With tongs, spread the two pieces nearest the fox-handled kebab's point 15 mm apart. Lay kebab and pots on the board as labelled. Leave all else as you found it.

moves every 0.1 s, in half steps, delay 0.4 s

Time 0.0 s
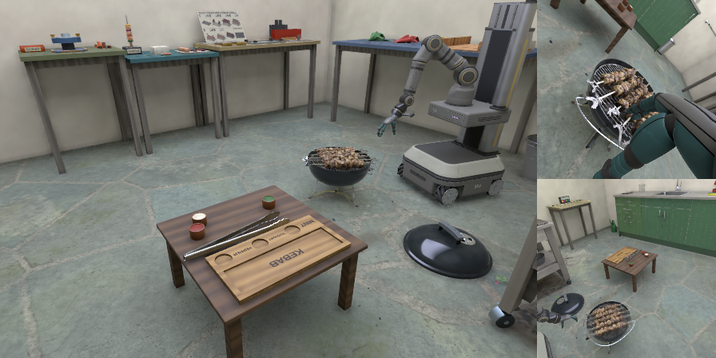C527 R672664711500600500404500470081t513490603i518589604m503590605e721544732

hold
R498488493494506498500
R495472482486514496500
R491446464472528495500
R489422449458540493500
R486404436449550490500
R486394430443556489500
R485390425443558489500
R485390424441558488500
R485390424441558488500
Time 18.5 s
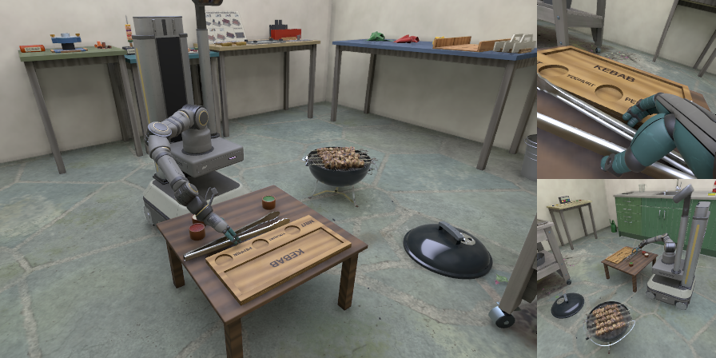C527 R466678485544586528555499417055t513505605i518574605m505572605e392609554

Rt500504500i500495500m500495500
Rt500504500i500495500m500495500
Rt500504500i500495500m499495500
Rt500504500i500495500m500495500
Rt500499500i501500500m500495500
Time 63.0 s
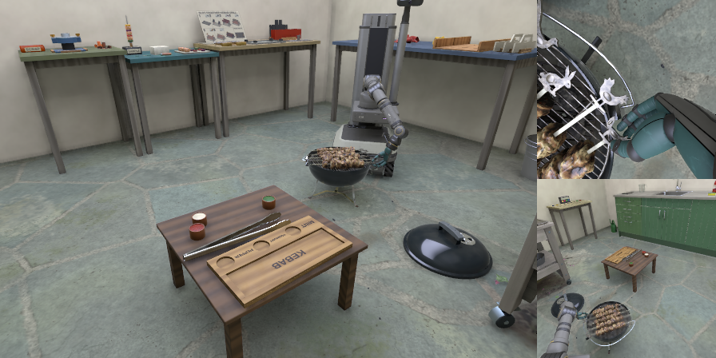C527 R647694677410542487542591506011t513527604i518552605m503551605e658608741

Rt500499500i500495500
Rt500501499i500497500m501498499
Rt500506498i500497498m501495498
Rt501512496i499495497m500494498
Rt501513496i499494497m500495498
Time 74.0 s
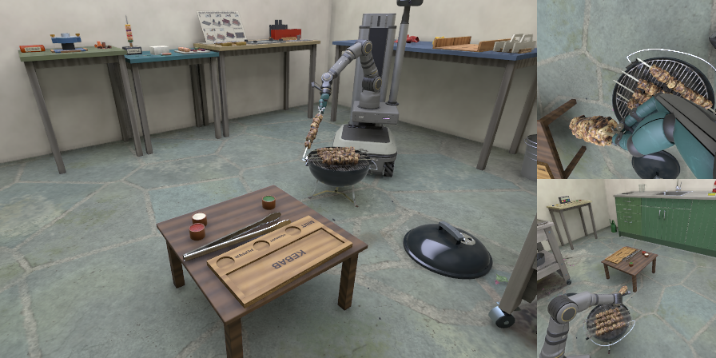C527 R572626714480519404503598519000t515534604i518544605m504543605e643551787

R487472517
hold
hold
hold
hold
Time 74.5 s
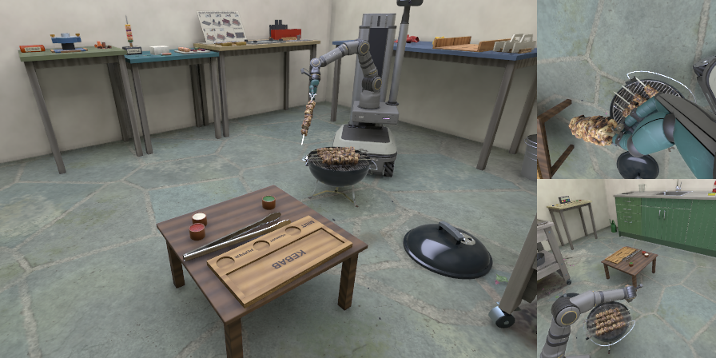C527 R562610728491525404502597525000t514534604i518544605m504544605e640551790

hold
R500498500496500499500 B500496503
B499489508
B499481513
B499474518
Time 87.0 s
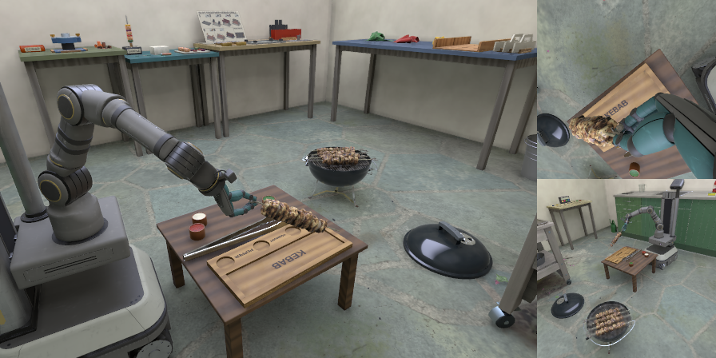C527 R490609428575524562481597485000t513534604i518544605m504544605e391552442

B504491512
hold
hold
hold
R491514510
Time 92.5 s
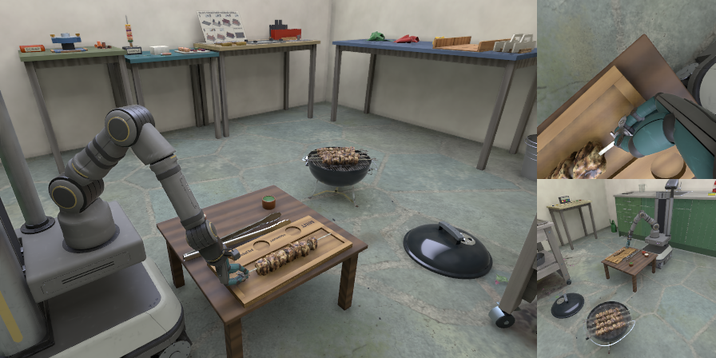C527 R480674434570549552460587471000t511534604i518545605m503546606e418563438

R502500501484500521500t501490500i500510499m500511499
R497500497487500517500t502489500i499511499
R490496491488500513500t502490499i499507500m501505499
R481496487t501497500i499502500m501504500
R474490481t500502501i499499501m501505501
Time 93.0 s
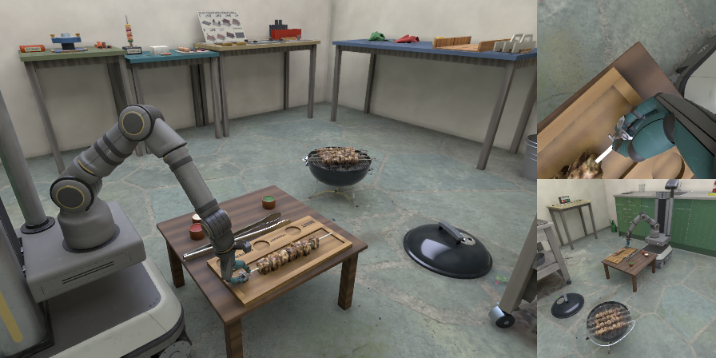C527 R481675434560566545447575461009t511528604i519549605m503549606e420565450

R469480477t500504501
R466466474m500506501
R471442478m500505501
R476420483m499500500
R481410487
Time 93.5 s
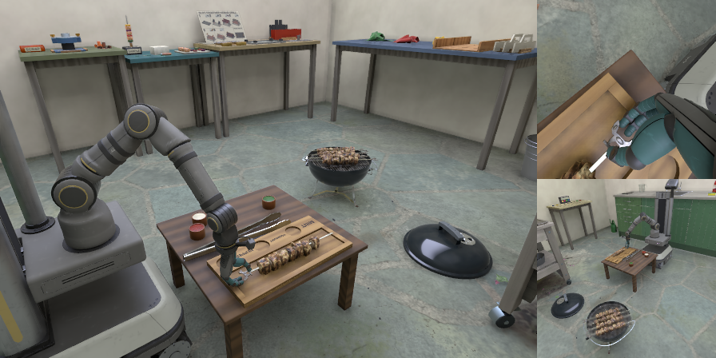C527 R479675433554574540441567456026t513518604i518558605m504554604e420566455

R484410490m500498500
R489436493
R495462497
hold
hold
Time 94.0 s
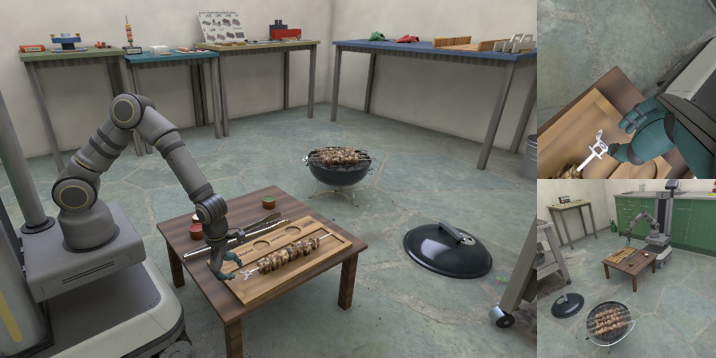C527 R473664429554574540441567455025t513521605i517558605m503559605e413559454

hold
hold
hold
hold
hold
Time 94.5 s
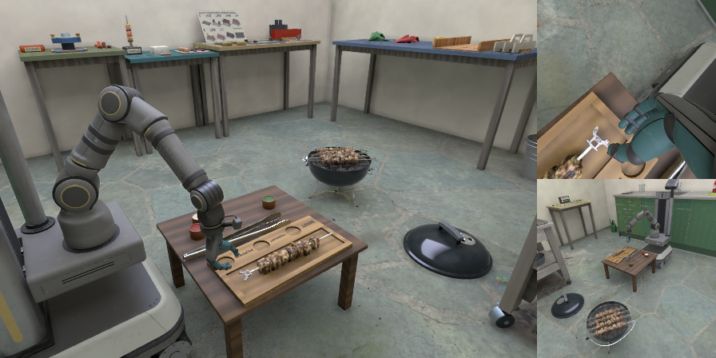C527 R472656428554574540441567456024t513521605i517558605m504558605e408555454

hold
R488502522500510508500t500495500i500505500m500505500
R473502547500522516500t500489500i500511500m500510500
R452502585497538528500t500484500i500516500m500515500e478500560
R438502614496550536500t500482500i500517500m500517500e471506583
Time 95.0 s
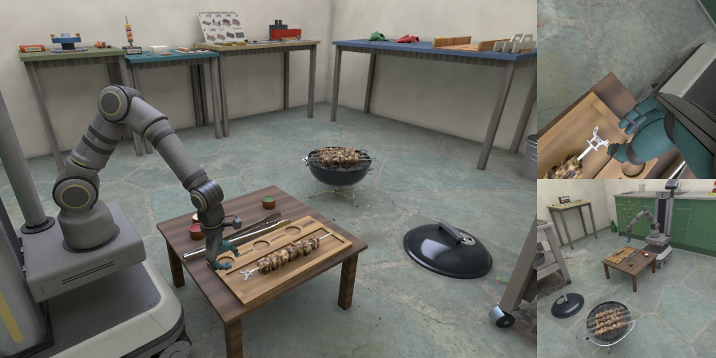C527 R472656428554574540441567456024t513521605i517558605m504558605e408555454

R427502634494558544500e467512591
R420502642495562548500e469514583
R417502645495564550500
R417502647495564550500
R419502648495566550500
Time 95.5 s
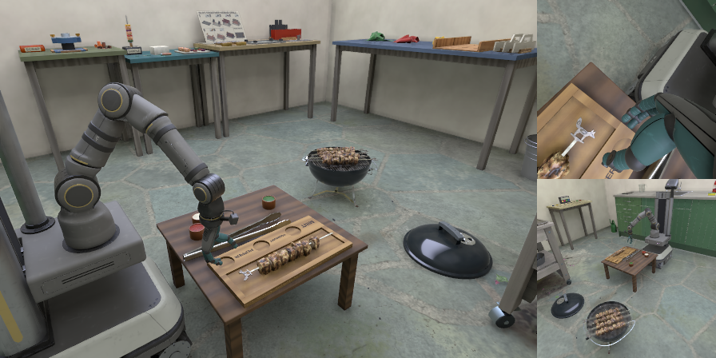C527 R467656437551581531427559465054t513506605i517573606m504573606e405554460

R419504648495566550500
R422504645497564551500
R424504637498560547500
R436504615497550541500
R451502588498540531500
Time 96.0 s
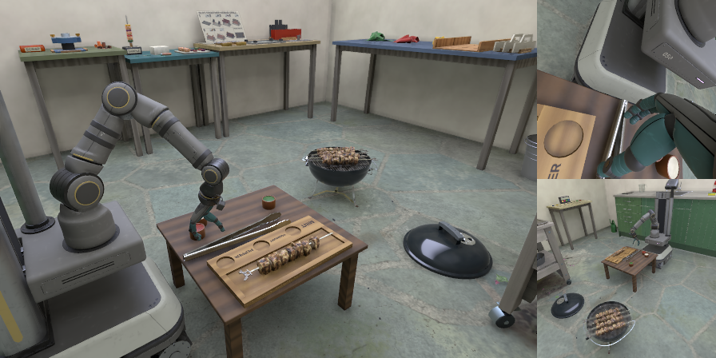C527 R450657464531594510405531500068t513499605i517579606m504579605e400557474

R470502556499526520500
R486500529501514511500
hold
hold
hold
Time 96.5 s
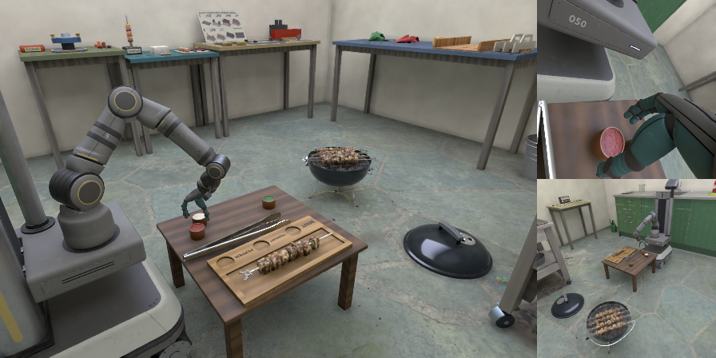C527 R436658488505600500407505536068t513499605i517579606m504579605e398562481

hold
R499520502
R498540506
R498562508
R498568508
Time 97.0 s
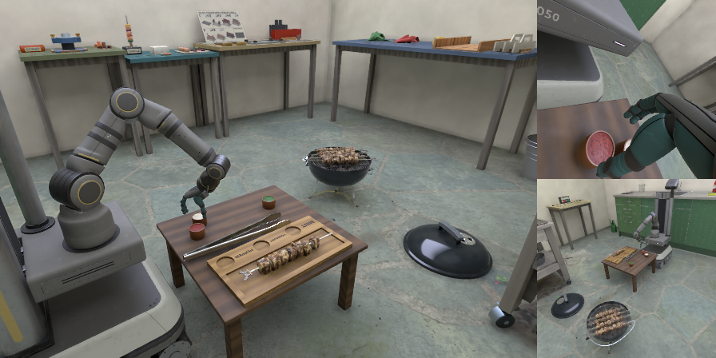C527 R434658492500600500409500541068t513499605i517579606m504579605e399562482

R498568506
R499560502
R500552500
R500544500
R500532500
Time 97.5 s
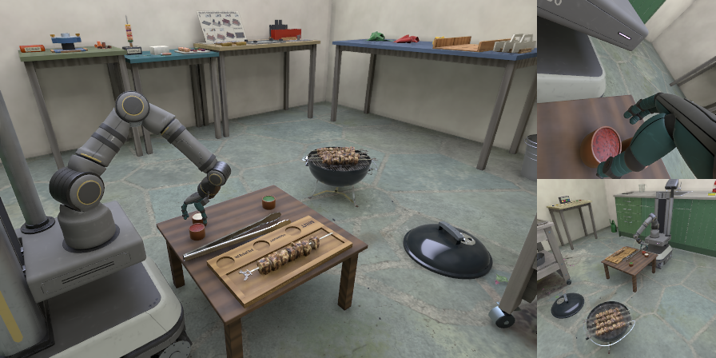C527 R434666493500600500409500541068t513499605i517579606m504579605e401566485

hold
hold
hold
hold
Rt500502500i500499500m500497500
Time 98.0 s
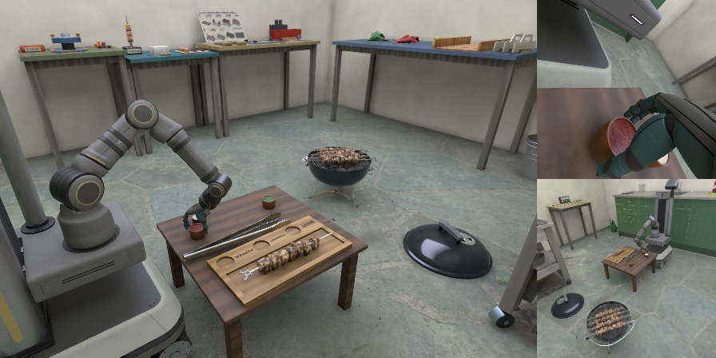C527 R433676493500600500409500541068t513499605i517579606m504579605e405572487

Rt500504500i500496500m500495500
hold
Rt500504500i500496500m500495500
Rt500503500i500496500m500495500
Rt500504500m500495500
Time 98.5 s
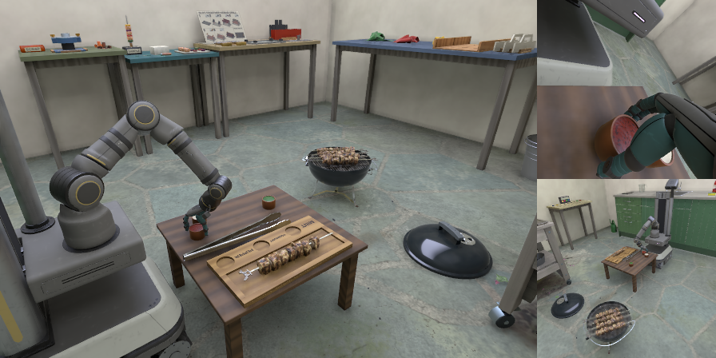C527 R433677493500600500409500541067t513499605i517579606m504579605e406573487

Ri500496500m500495500
Rt500504500i500496500m500495500
Rt500499500i500496500m499500500
Ri500496500m500501500
Rt499500500i501500500m500499500
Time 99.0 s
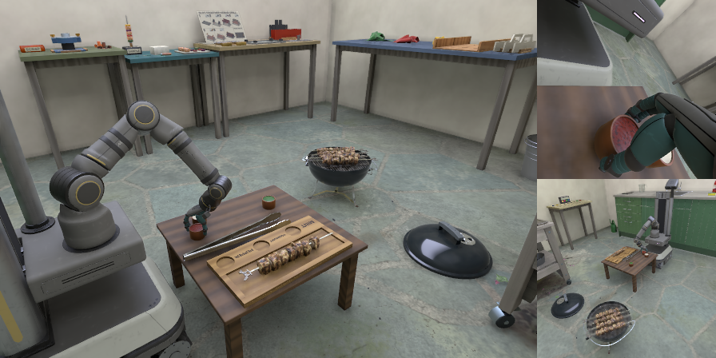C527 R433677493500600500409500541055t513505605i517573606m504571605e406573487

Rt500507500i500498500m500497500
Rt500513499i500495499m500495499
Rt501515499i500492499m500495499
R500496500
R500476500t501514499i500491499m500492499
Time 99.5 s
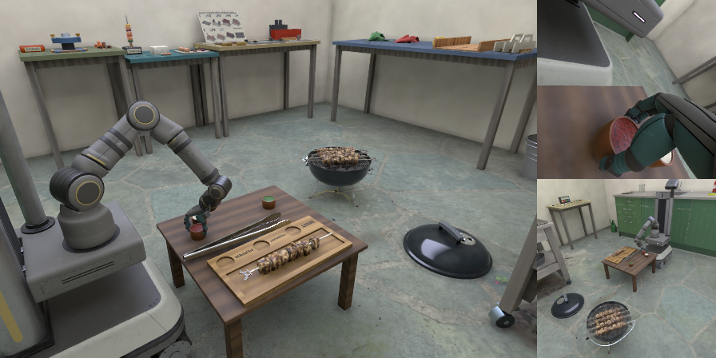C527 R433677493500600500409500541053t513504605i517569606m503570606e406573487

R501450498
R510426486i499491499
R522416471m501493499
R545432440
R565456412
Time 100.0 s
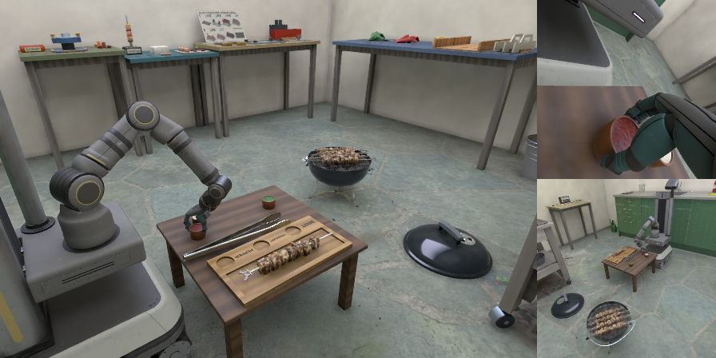C527 R433676493500600500409500541049t513507605i518568605m503569605e405573487

R580480389
R587492378
R590498375
R590500375
R584506382
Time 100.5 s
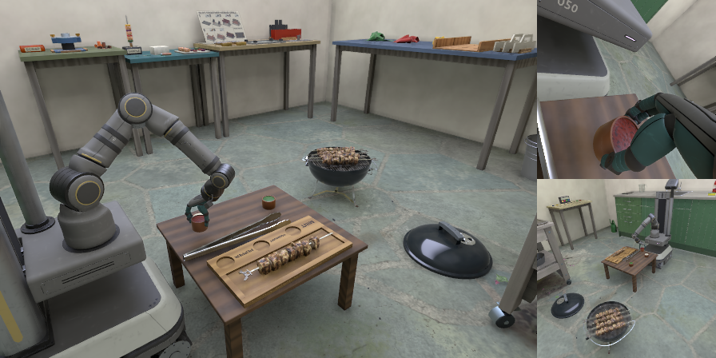C527 R439664486500600500409500541049t514507605i518568605m503568606e404567482

R574514394
R554528421
R534538451
R516532478
R506520491
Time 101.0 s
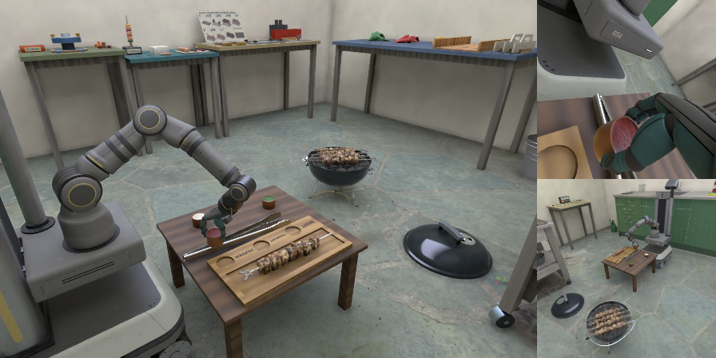C527 R456663463500600500409500541049t514507605i518568605m504568606e418574474

hold
hold
hold
hold
R500510500
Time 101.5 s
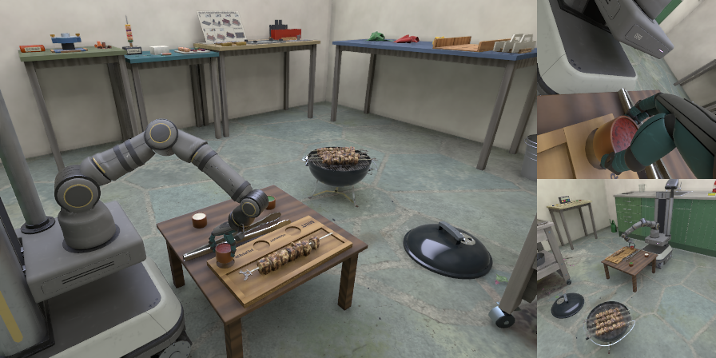C527 R463669453500600500409500541049t514507605i518568605m504568606e426582469

R500522500
R500532500
R500532500
R500522500
Rt499515498
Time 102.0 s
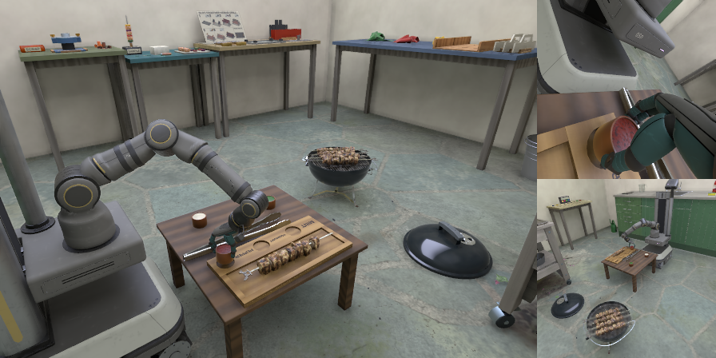C527 R463669453500600500409500541049t514507605i518568605m504568606e426582469

hold
hold
hold
R500500500t500511500i500494500m500495499
Rt500504500i500498500m500498500
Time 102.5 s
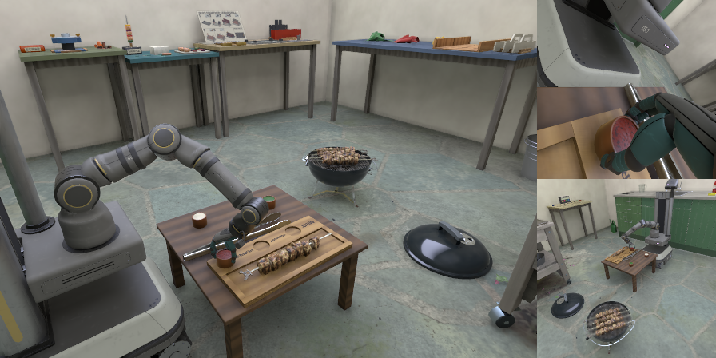C527 R463674453500600500409500541049t514507605i518568605m504568606e427585469

Rt500499500i500501500m500501500
Rt500499500i500502500m500502500
Rt500499500i500502500m500502500
Rt500498500i500503500m500503500
Rt500495500i500507500m500507500
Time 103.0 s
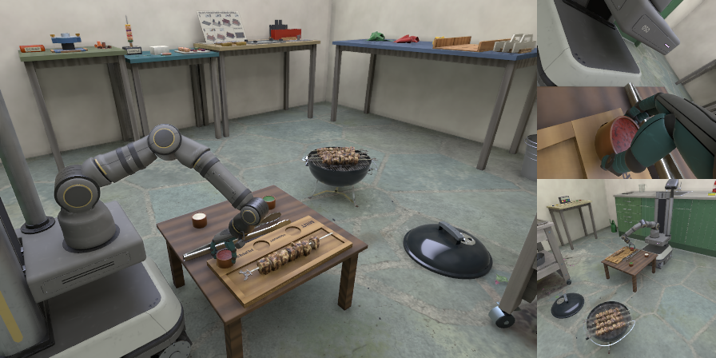C527 R463675453500600500409500541049t513506604i518568605m503568606e427585469

Rt500493500i500509500m500509500
Rt500496500
hold
R500494500
R500472500
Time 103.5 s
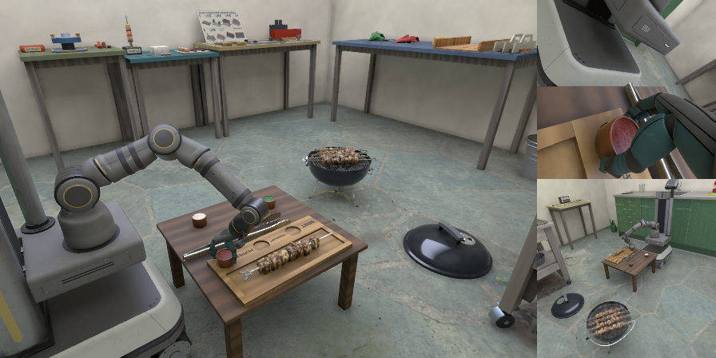C527 R463675453500600500409500541057t513503604i518572605m503573606e427585469

R499446504
R490424520
R477418546
R456436586
R439462620
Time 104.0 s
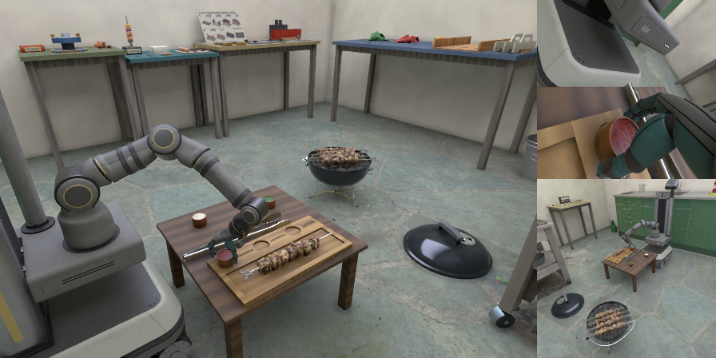C527 R463674453500600500409500541068t513499604i518579605m503580606e427585469

R424482645
R419492656e421460562
R416496660
R415496661
R416496660
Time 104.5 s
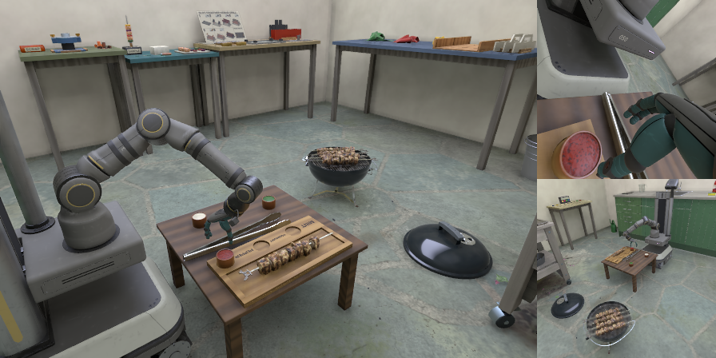C527 R458661463501600500409501541068t513499604i518579605m503580606e419574474

R420496650
R433496627
R449498598
R467498560
R483498531
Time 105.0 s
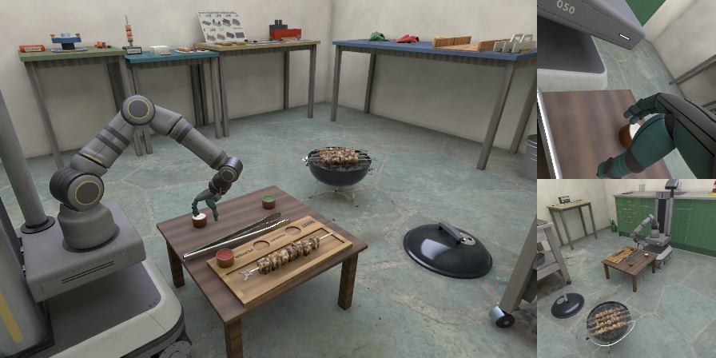C527 R442660493500600500409501541068t513499604i518579605m503580606e404568484

hold
hold
hold
hold
R501520498
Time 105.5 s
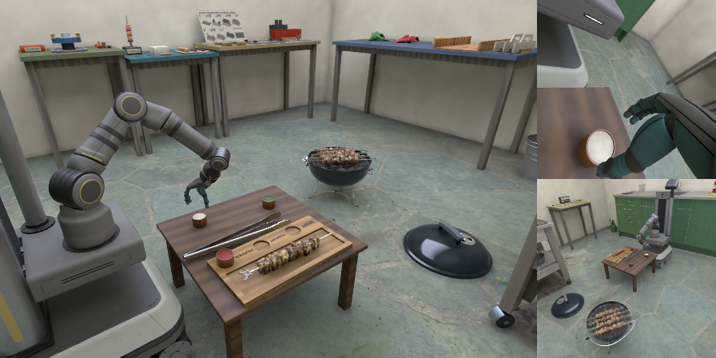C527 R432660511500600500409500541068t513499604i518579605m503580606e397566488

R501538498
R500556500
R500564500
R502562501
R502556499
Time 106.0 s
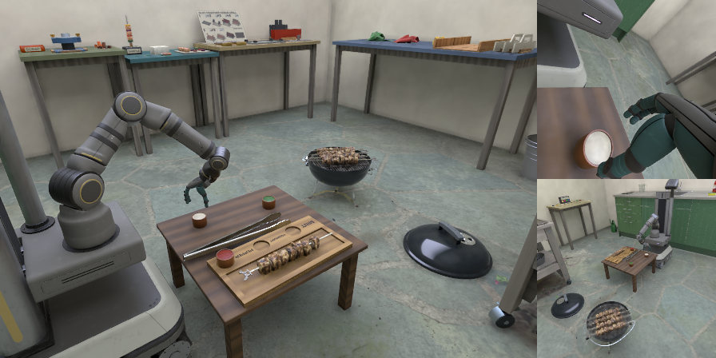C527 R432660512500600500409500541068t513499604i518579605m503580606e397566488

R501550498
R500542500
R500530500
hold
hold
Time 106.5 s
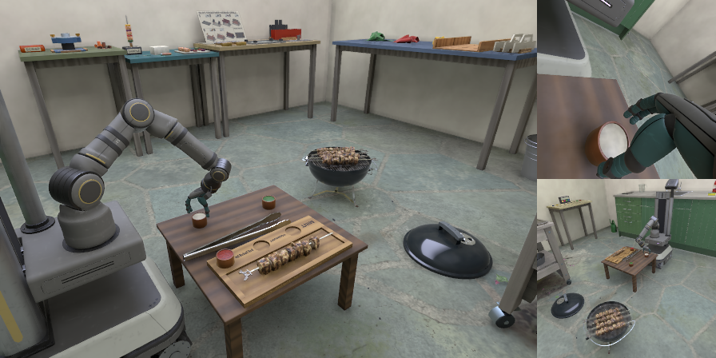C527 R432671512500600500409500541068t513499604i518579605m503580606e400573491

hold
hold
Rt500503500i500497500m500498499
Rt500506500i500495500m500496499
Rm500495500
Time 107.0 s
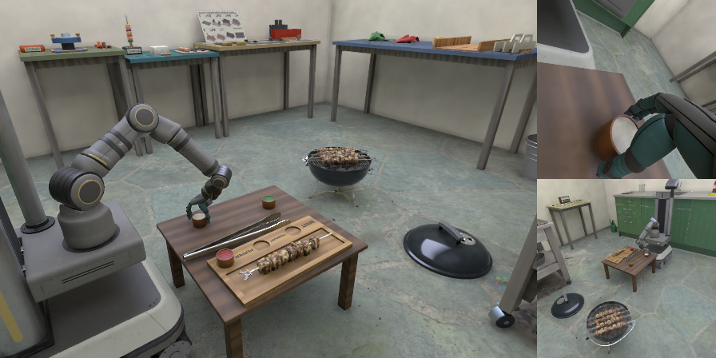C527 R432677512500600500409500541068t513499604i518579605m503580606e402576492

Rt500505500i500495500m500495500
Rt500505500i500495500m500495500
Rt500505500i500495500m500495500
Rt500505500i500495500m500495500
Rt499500500i499500500m500495500
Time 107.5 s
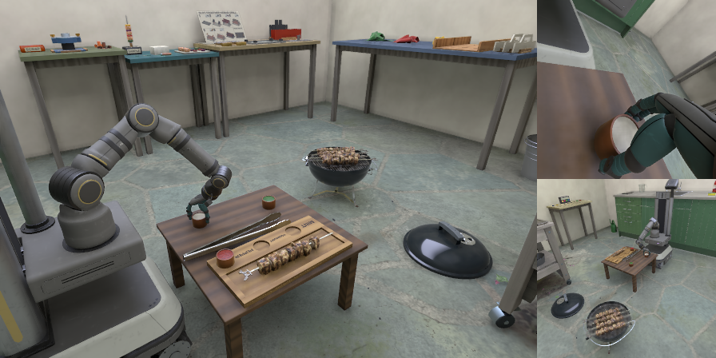C527 R432677512500600500409500541060t513503604i518575605m503576605e402576492

Rt500504500i500498500m500499500
Rt500510500i500495500m500499500
Rt501516499i500491500m500497500
Rm500496499
R500494500i499490499m500494499
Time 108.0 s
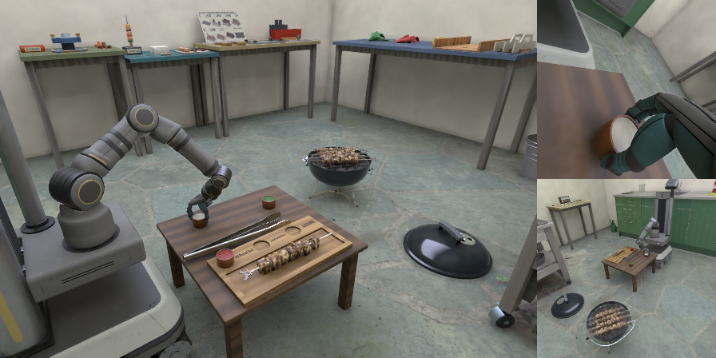C527 R432677512500600500409500541051t513507604i518570605m503570605e402576492

R500472500
R503446497
R520424487500510500500t501515498i500491499m501495499
R543416472500522500500
R578434450500540500500
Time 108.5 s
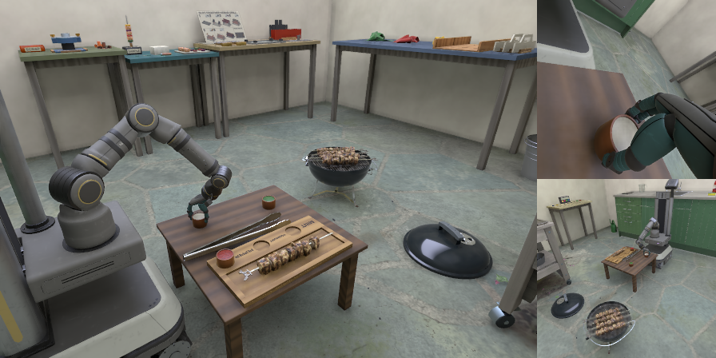C527 R432677512500600500409500541049t513509605i518570606m503570605e402576492

R606460429500554500500
R628482417500564500500
R637494408500570500500
R641498408500572500500
R641498406500572500500
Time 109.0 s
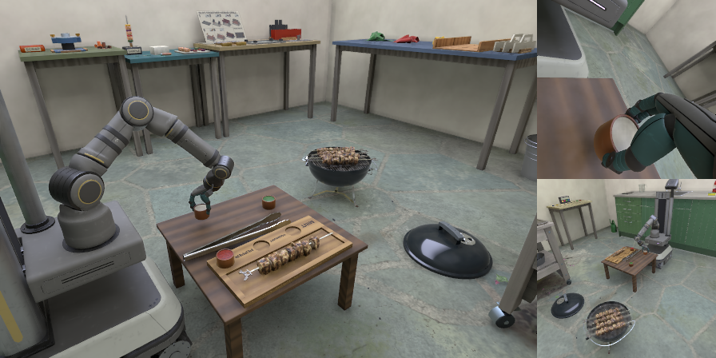C527 R437665509500600500413500549049t513509605i518570605m503570605e401570488

R641498408500572500500
R639500407501572498500
R634504412501570498500
R623512419501564498500
R593526440501548498500
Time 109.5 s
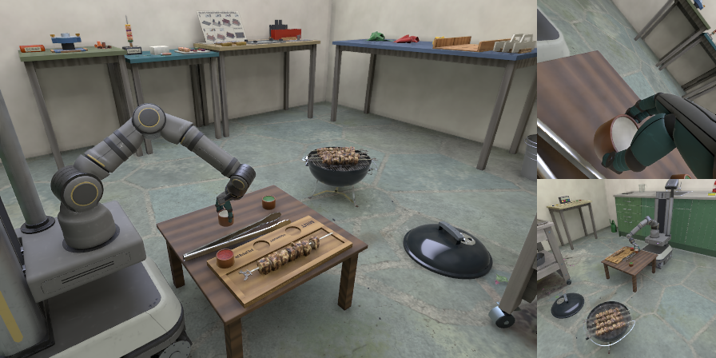C527 R463663492500600500443500582049t513509604i518570605m504570605e415575480

R558538462501530498500
R527534483
R512522493
hold
hold
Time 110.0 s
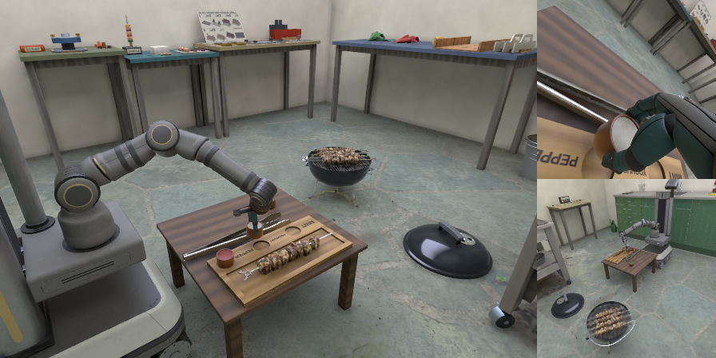C527 R487664476500600500483500599049t513509604i518569605m504570605e427584468

hold
hold
R500510500
R500522500
R501532498
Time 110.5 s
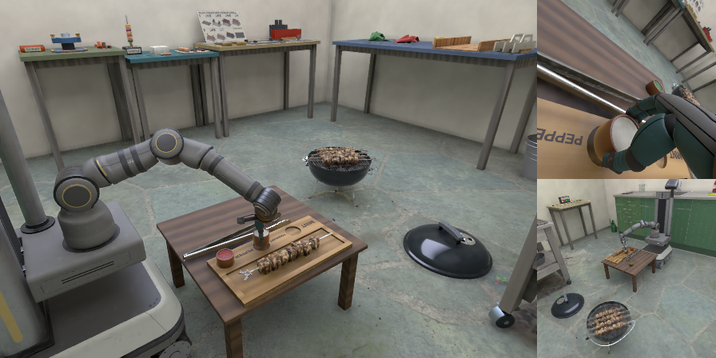C527 R491669474500600500490500599049t513509604i518569605m504570605e429588466

R500532500
R500522500
R500512500
hold
hold
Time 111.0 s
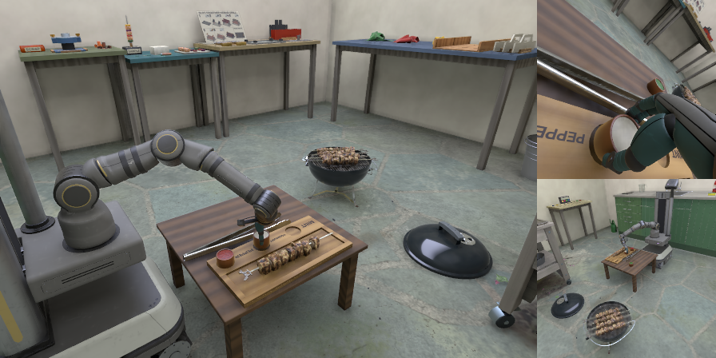C527 R491671474500600500490500599049t513509604i518569605m504570605e429589466

hold
Rt500511499i499493499m500496499
Rt500504500i500498500m500499500
Rt500499500i500501500m500501500
Rt500499500i500501500m500501500
